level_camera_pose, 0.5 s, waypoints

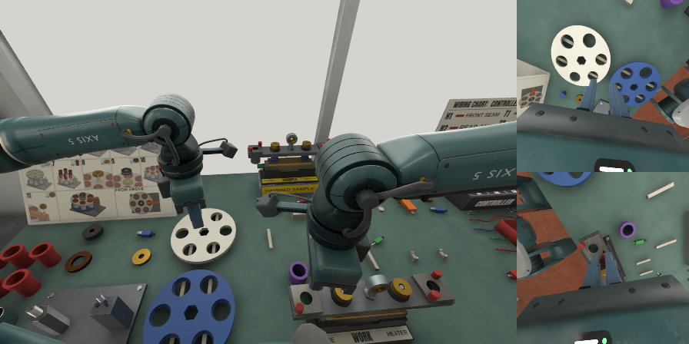R 92 329 161, 0 100 0, 12 0 99, 11. L -126 324 281, 0 100 0, 33 0 -94, 23. Base. Camera 482, 0 60 80, 100 0 0
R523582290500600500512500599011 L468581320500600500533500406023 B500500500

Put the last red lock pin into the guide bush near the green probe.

R523585291499600501512499599000
